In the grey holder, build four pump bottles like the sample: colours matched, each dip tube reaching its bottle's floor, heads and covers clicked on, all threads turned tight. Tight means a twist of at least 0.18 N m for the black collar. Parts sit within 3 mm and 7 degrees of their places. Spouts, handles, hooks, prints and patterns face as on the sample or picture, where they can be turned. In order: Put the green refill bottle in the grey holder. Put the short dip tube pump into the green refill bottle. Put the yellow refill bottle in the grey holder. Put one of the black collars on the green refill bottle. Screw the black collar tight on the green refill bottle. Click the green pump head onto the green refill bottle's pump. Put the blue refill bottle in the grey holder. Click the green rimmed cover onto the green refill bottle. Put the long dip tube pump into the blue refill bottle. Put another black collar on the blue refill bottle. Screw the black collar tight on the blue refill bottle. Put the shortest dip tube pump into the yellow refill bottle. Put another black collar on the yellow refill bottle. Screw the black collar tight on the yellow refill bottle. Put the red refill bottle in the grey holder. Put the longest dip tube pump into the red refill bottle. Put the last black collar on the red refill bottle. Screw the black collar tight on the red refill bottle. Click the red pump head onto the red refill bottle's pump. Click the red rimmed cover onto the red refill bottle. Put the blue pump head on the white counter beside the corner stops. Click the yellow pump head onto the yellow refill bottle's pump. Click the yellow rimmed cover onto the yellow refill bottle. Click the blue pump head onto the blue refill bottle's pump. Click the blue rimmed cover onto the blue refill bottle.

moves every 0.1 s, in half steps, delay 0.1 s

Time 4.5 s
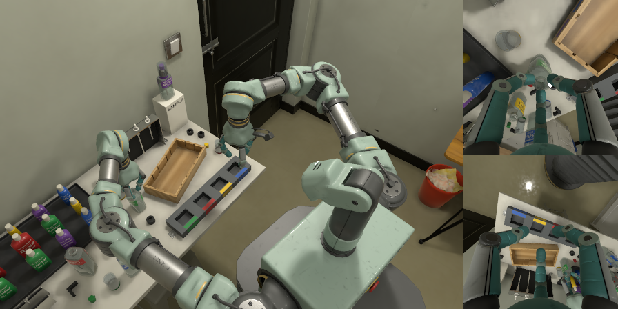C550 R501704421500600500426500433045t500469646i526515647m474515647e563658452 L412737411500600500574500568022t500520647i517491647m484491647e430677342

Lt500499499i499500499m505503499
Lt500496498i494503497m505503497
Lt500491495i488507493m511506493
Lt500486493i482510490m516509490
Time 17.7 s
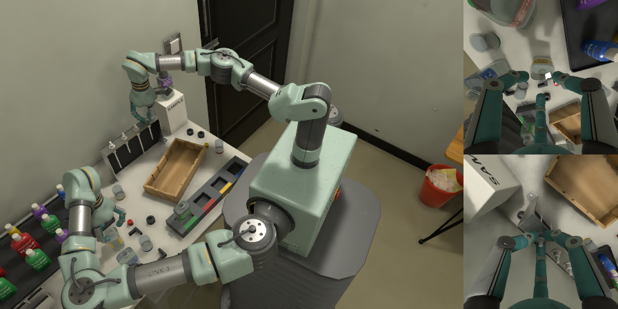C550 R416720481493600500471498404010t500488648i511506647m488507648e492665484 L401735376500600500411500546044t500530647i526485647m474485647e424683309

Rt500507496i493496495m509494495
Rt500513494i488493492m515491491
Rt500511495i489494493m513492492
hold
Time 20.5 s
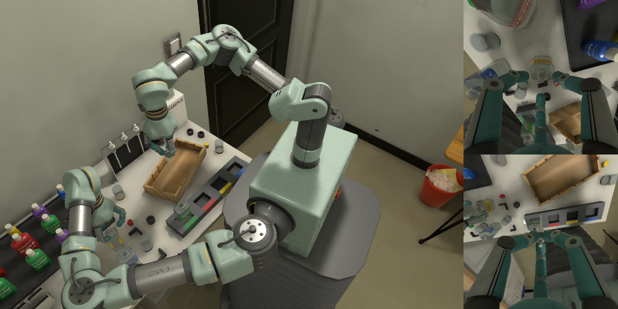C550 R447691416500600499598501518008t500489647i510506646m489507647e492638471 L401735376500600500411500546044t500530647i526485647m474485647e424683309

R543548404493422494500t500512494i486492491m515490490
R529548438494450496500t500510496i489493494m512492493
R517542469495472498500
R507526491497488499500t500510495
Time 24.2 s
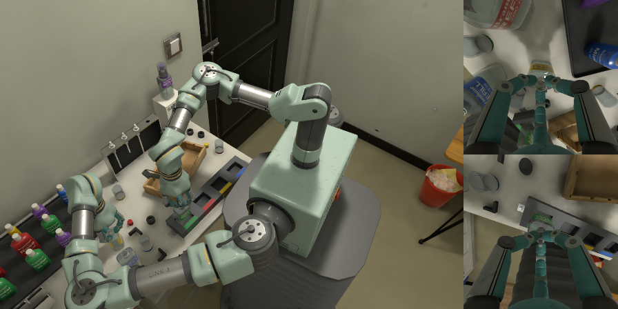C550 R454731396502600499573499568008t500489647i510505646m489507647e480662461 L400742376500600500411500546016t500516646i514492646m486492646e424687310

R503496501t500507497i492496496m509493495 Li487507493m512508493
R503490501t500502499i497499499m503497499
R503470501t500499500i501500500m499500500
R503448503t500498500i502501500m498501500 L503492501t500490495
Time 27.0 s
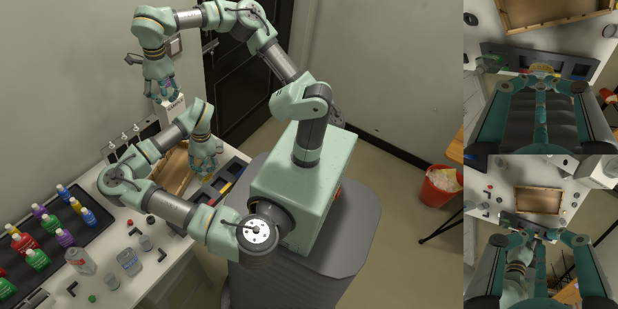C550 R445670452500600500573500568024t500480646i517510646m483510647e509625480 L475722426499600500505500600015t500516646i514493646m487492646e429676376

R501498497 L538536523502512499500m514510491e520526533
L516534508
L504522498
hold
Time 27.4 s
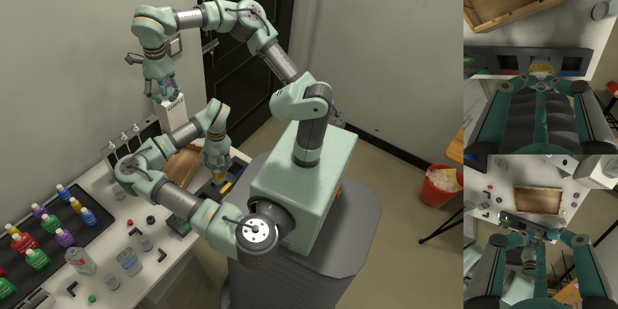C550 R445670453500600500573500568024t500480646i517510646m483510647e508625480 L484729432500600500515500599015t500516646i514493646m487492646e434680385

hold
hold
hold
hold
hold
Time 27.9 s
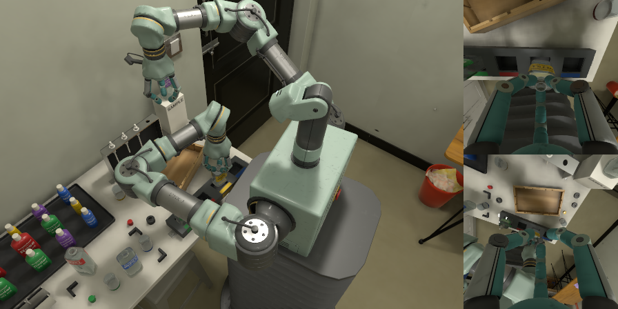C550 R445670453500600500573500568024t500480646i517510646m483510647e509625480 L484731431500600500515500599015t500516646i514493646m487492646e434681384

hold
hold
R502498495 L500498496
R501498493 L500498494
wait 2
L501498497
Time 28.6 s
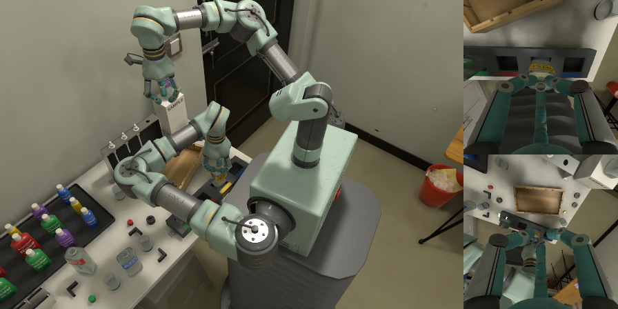C550 R444670452500600500573500568024t500480646i517510646m483510647e508625480 L484731431500600500515500599015t500516646i514493646m487492646e433681384

R501498497
hold
L502500499
L501504497502500504500
L503508497505500507500
L503510497
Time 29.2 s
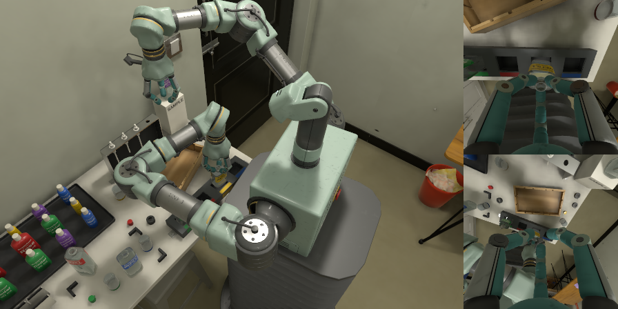C550 R444670452500600500573500568024t500480646i517510646m483510647e508625479 L484731431500600500515500599015t500516646i514493646m487492646e433681384

L503512497
L501514497
L501518497
L501526497
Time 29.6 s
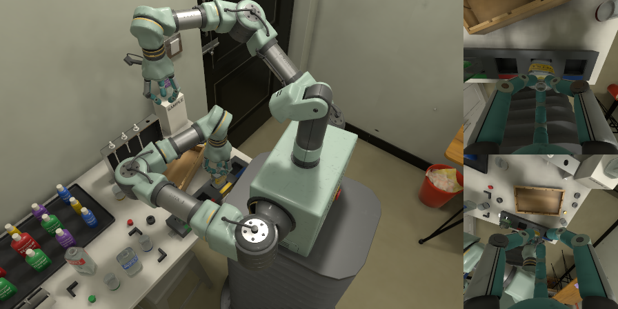C550 R444670452500600500573500568024t500480646i517510646m483510647e508625479 L484734431497600502515498599015t500516646i514493646m487492646e434682384

L501530497
L501530497
L502522499
L502512499
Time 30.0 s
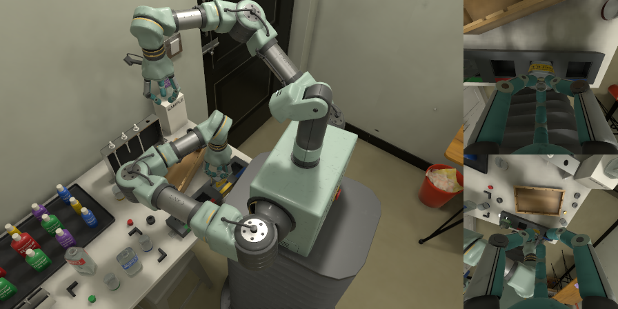C550 R444670452500600500573500568024t500480646i517510646m483510647e508625479 L484738431497600502515498599015t500516646i513493646m486493646e434686383

Lt500487494i484509491m515508492
L503500497
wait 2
L501498497t500492496i490506494m510505495
L501492497t500498499i497502499m502501499
L501472497t500501500i501499500m499500500
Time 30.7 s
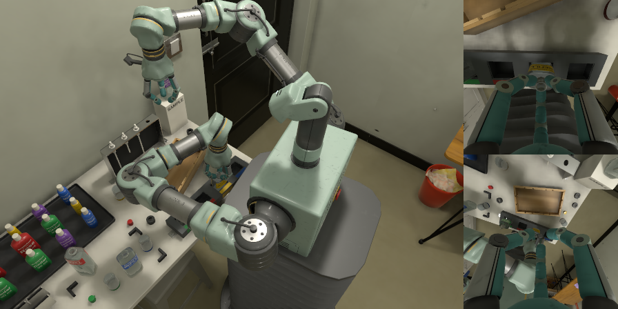C550 R444670452500600500573500568024t500480646i517510646m483510647e508625479 L484740431497600502514498599015t500516646i513492646m486493646e434687383

L500452496501498502500t500502500i502499500m498499500
L487442490501492502500t500503500i503498500m497499500
L469448478500482500500t500505500i505497500m496498500
L433466458499464498500t500513500i512493500m488493500e463496431
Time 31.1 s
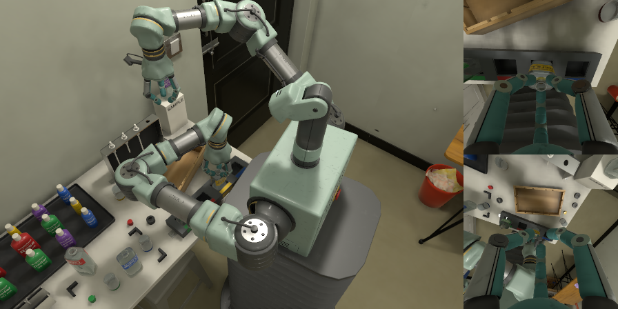C550 R444670452500600500573500568024t500480646i517510646m483510647e508625479 L483734430496600503513498599021t500519646i515491646m484491646e433682383

L402486441501444497500t500513500i512493500m488493500e451512397
L380506429500426496500m491494500e446526369
L372518421500412496500e456534362
L372528421500404496500
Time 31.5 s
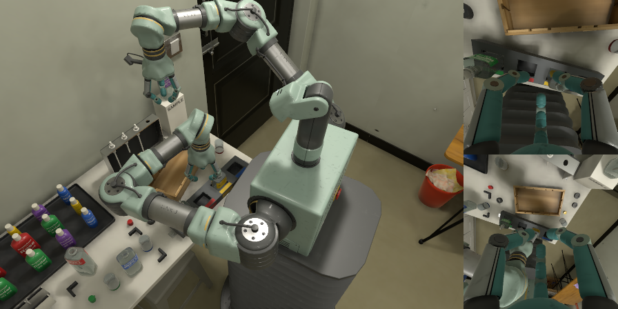C550 R444670452500600500573500568024t500480646i517510646m483510647e508625480 L468731422497600502484498599047t500532647i527484647m473485646e426683368

L373534423499400498500
L376546426499402498500
L379552427497406499500
L390558433497418499500
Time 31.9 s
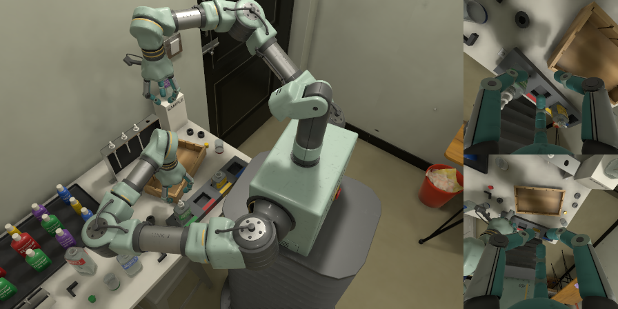C550 R444670452500600500573500568024t500480646i517510646m483510647e508624480 L445737409499600501431499573050t500533647i529483647m471484646e421690344

L405562444498434501500
L434560460500454500500
L460552476501470502500
L485532489500484500500
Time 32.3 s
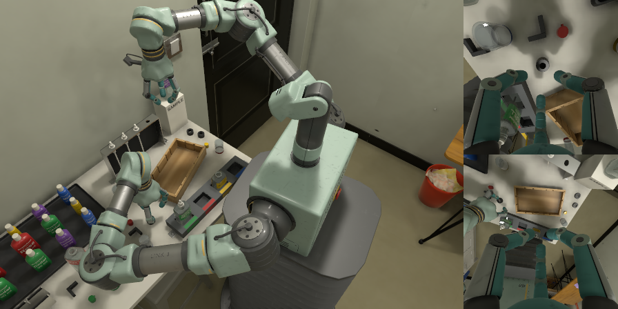C550 R444670452500600500573500568024t500480646i517510646m483510647e508624480 L427748398501600500407501536050t500533647i529483647m471484646e422697329

L497514497
hold
hold
hold
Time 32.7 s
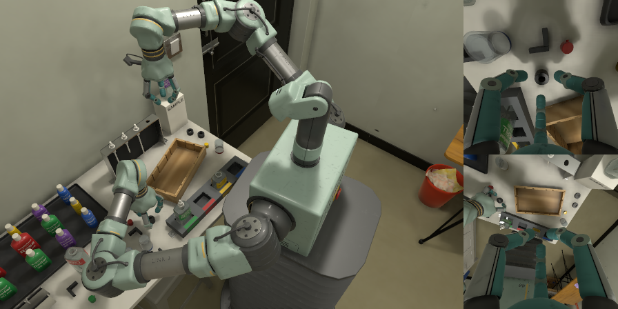C550 R444670452500600500573500568024t500480646i517510646m483510647e508624480 L425753396501600500404501529050t500533647i529483647m471484646e423700327

hold
hold
L503496503
L504494505
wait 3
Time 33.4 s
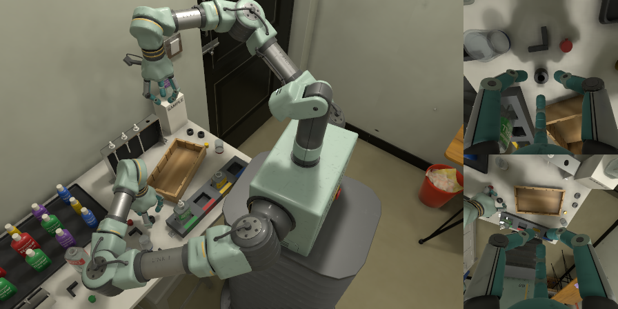C550 R444670452500600500573500568024t500480646i517510646m483510647e508624480 L425752397501600500405501530050t500533647i529483647m471484646e423700327

L503514501501500502500t500496500i496502500m503502500
L501530502t500495500m504502500
L501540502t500495500i496503500m504502500e508534503
L501534502t500495500i496503500m504502500
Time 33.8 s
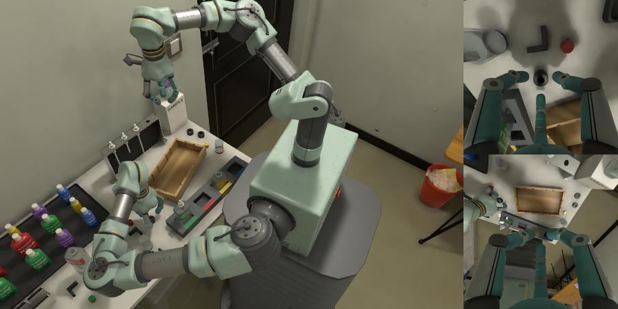C550 R444670452500600500573500568024t500480646i517510646m483510647e508624480 L425755397500600500405500530043t500529646i526485647m474485646e423701327

L502520499t500495500i496503500m504502500
L502506499t500495500i496502500m504502500
Lt500495500i496502500m504502500
Lt500495500i496502500m504502500
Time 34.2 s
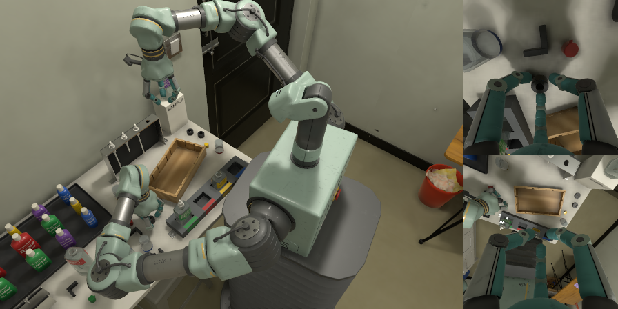C550 R444670452500600500573500568024t500480646i517510646m483510647e508625480 L425759397500600500405500530033t500523646i521488647m478487646e424705327

Lt500495500i496502500m504502500
Lt500495500i496502500m504503500
Lt500501500i499500500m504503500
Lt500498499i497502499m503502499
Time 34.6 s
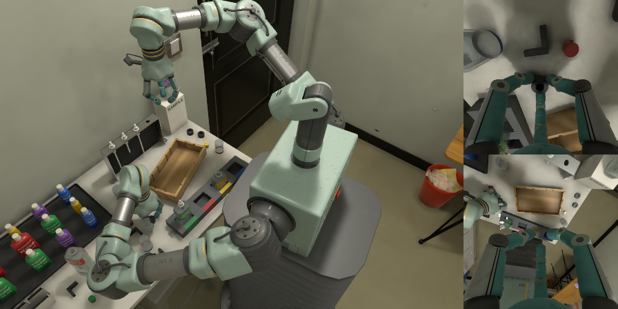C550 R444670452500600500573500568024t500480646i517510646m483510647e508624480 L425759397500600500405500530025t500519647i519489647m482489647e424705327

Lt500492496i490506495m509505495
Lt500487494i485509492m514508492
Lt500486494i483510491m515509492
Lm515508492
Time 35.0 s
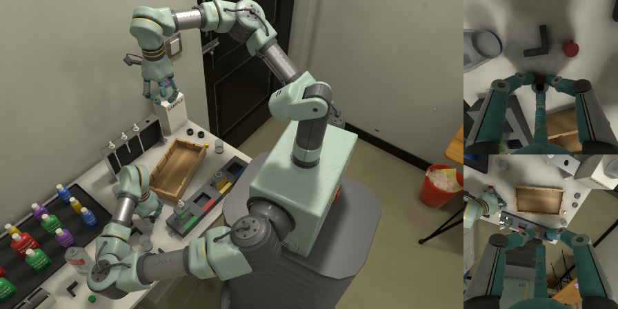C550 R444670452500600500573500568024t500480646i517510646m483510647e508625480 L425759397500600500405500530022t500518646i517490646m483490646e424705327

hold
hold
L504476500501496502500
L509452501501490502500
L522418500500468500500
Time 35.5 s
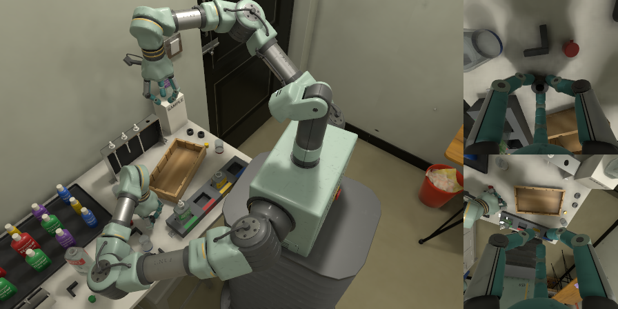C550 R444670452500600500573500568024t500480646i517510646m483510647e508625480 L425759397500600500405500530022t500518646i517490646m483490646e424705327

L540398498500444500500e485448515
L559388497500420500500e483438518
L571386499500404500500e485436526
L577392498499396498500e487432531
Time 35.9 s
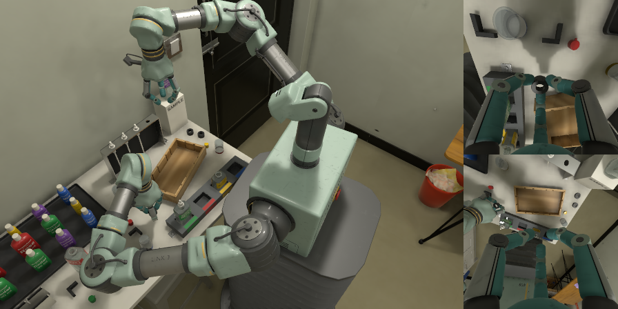C550 R444670452500600500573500568024t500480646i517510646m483510647e508625480 L430743397499600500400499501022t500518646i517490646m483490646e422697328

L581396497499394498500e489436537
L583408496500402500500e492440538
L582422494500414500500e495452541
L572452496500436500500e497470536
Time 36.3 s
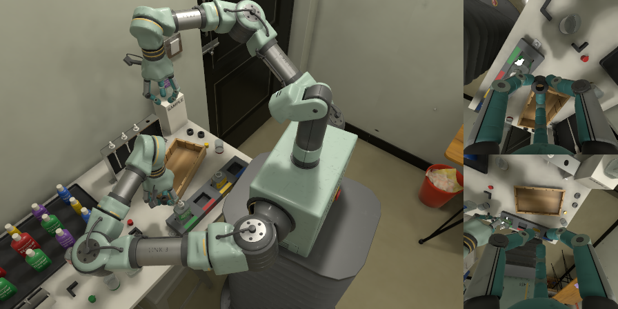C550 R444670452500600500573500568024t500480646i517510646m483510647e508625479 L444725396499600500418499443022t500518646i517490646m483490646e420685334

L557484496499456498500e501494528
L534512499499476498500
L517524499499488498500t500488494i485511491
L506524500
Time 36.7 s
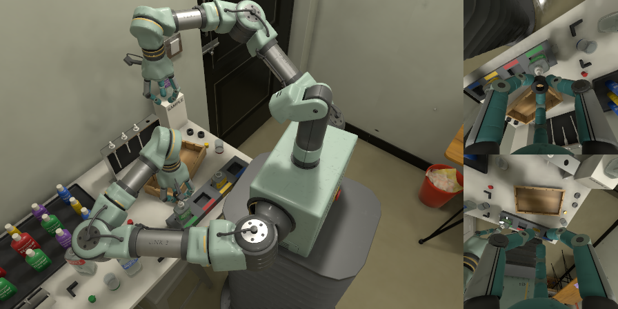C550 R444670452500600500573500568024t500480646i517510646m483510647e508625479 L454720396499600500439499421022t500518646i517490646m483490646e420682340

hold
L502500499
hold
hold
hold
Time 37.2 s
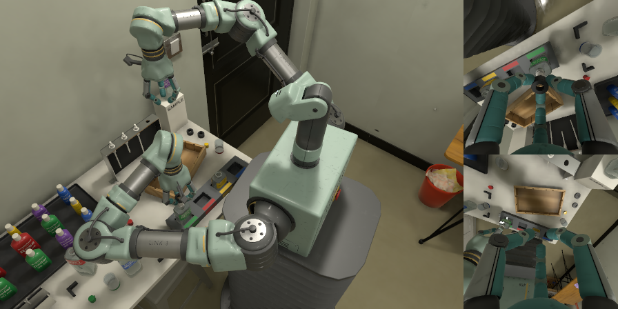C550 R444670452500600500573500568024t500480646i517510646m483510647e508625480 L455723396500600500441499419022t500518646i517490646m483490646e420685340

hold
L499500503502500499500
L498504505501498497500
L498506505501488497500
L501508502499478498500
L502520499500470500500
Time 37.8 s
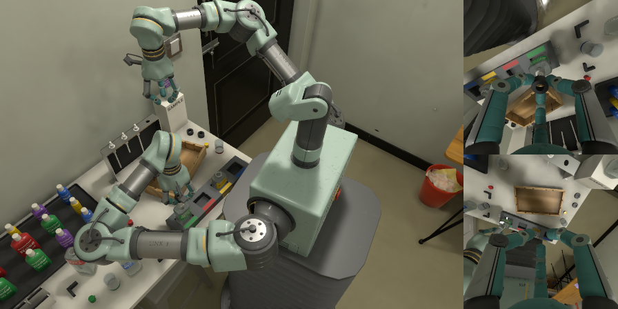C550 R444670452500600500573500568024t500480646i517510646m483510647e508625480 L454724396501600500442500419022t500518646i517490646m483490646e420686339

L502534499500466500500
L504538498500466500500
L502532499501466502500
L502524499501466502500
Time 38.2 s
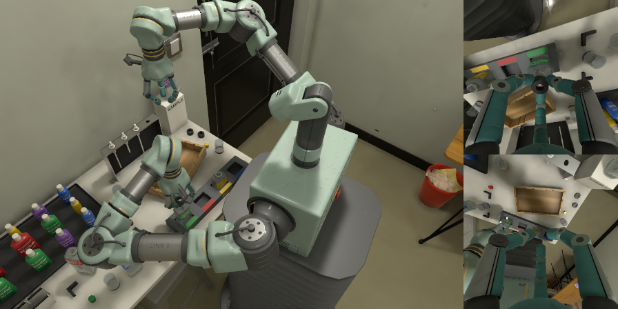C550 R444670452500600500573500568024t500480646i517510646m483510647e508625480 L454729397501600500460501408022t500518646i517490646m483490646e421691339

L502518499500468500500
L504512498500476500500
hold
hold
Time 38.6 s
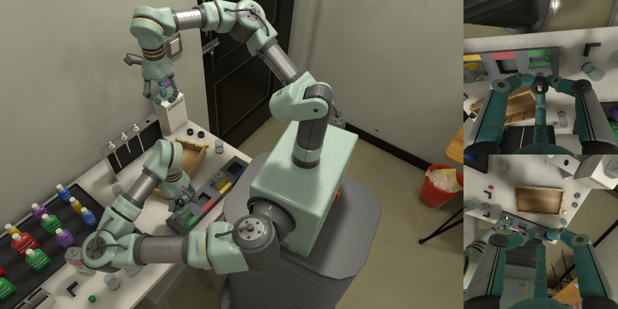C550 R444670452500600500573500568024t500480646i517510646m483510647e508625480 L454732397501600501478501402022t500517645i517490645m483490646e421695338

Li485510493m515509492
hold
L502506499500506500500
L503506501500524500500
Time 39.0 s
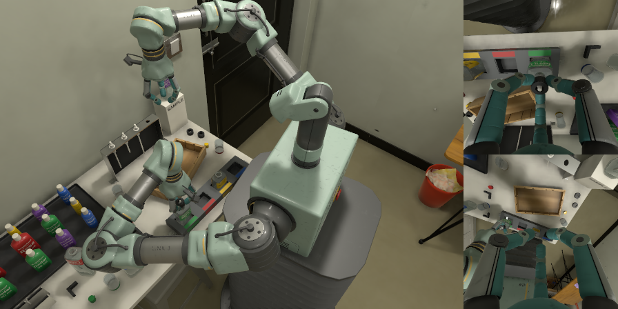C550 R444670452500600500573500568024t500480646i517510646m483510647e508625479 L454732396500600501480501402022t500517645i517490646m483490646e421695338

L503506501500550500500
L503506501500584500500
L502506499500610500500
L502506499500624500500
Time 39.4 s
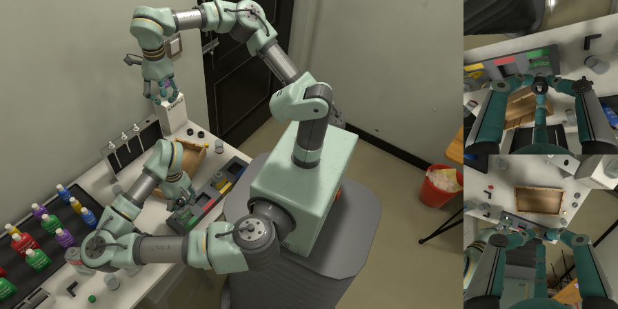C550 R444670452500600500573500568024t500480646i517510646m483510647e508625479 L454732397501600501457501410022t500517645i517490646m483490646e421693338

L504506498500630500500
L504508498500630500500
L504508498500632500500
L504508498500632500500
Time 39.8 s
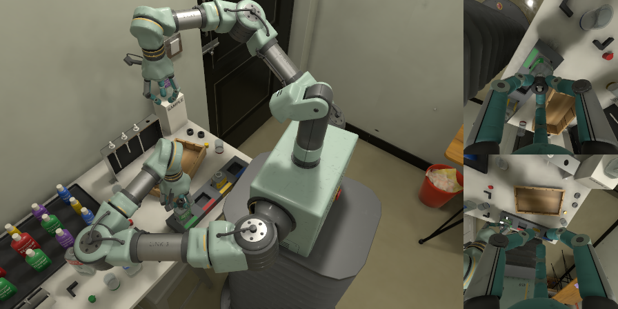C550 R444670452500600500573500568024t500480646i517510646m483510647e508625479 L454732397501600500407501464022t500517645i517489646m483490646e420685337

L504506498500632500500
L504506498500630500500
L504508498500630500500
L504508498500632500500t500490496i486512493m517509491
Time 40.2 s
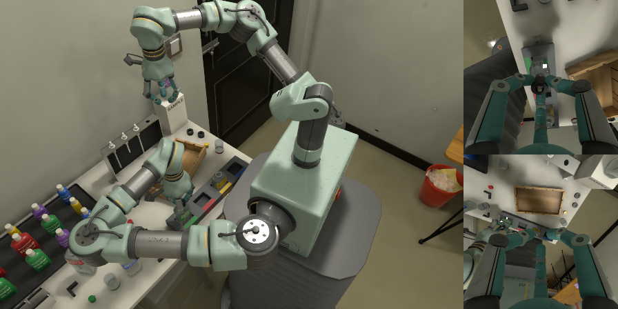C550 R444670452500600500573500568024t500480646i517510646m483510647e508625479 L454732397500600499408500540022t500517645i517489646m483490646e420678337

L504508498500632500500
L503508497500632500500
L503508497500632500500
L503508497499632498500
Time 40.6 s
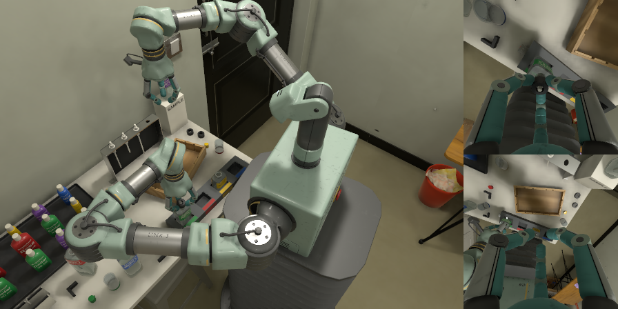C550 R444670452500600500573500568024t500480646i517510646m483510647e508625479 L455732397499600499454500589022t500517645i517489646m483490646e420671337

L503506497499632498500
L501506497499630498500
L501508497500630500500
L501508497498630501500
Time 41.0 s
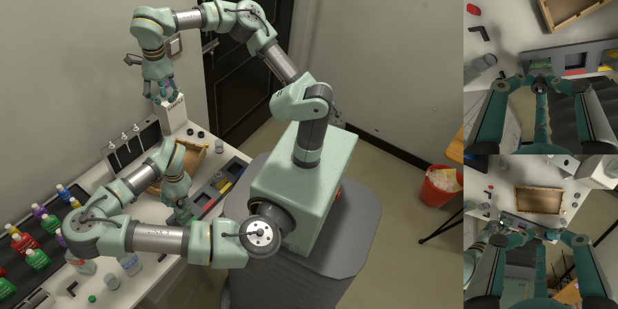C550 R444670452500600500573500568024t500480646i517510646m483510647e508625479 L455732396499600501540500592022t500517645i517489646m483490646e420665336

L503506497498632501500
L501502497498632501500t500488495i487511492m516507492
L501502497500632500500
L499504498500630500500
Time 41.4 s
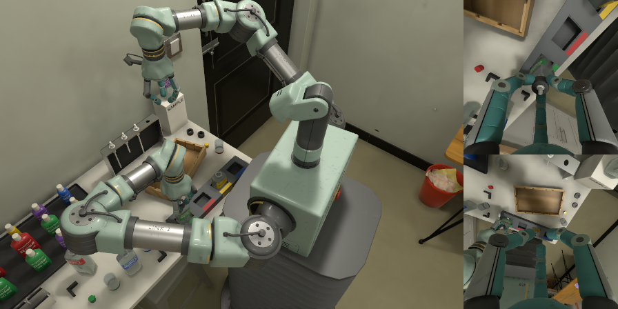C550 R444670452500600500573500568024t500480646i517510646m483510647e508625479 L454733396499600501593501537022t500518646i517491646m483491646e421660336

L499504498500630500500
L499504498498630501500
L500504500498632501500
L500504500498632501500
